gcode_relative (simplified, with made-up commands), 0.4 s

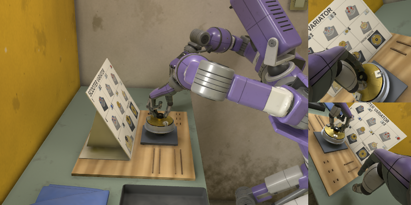R 472 -271 149, 1 1 -100, 82 57 1, 14, tips 15 26 125, 15 67 125, 6 43 75, -10 40 66. L 532 -16 112, 0 1 -100, -98 20 0, 22, tips 15 -27 124, 24 -64 126, 6 -64 125, -10 -41 61. Base. Camera 440 1114 657, 9 -91 -40, -99 -11 2

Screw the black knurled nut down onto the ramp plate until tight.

T2 G91 G1 X-0.4 Y-0.2 Z0.2 A-0.2 B0.4 C-39.0 S7.3
T2 M100 (ring) 0.0 -1.0 -1.7
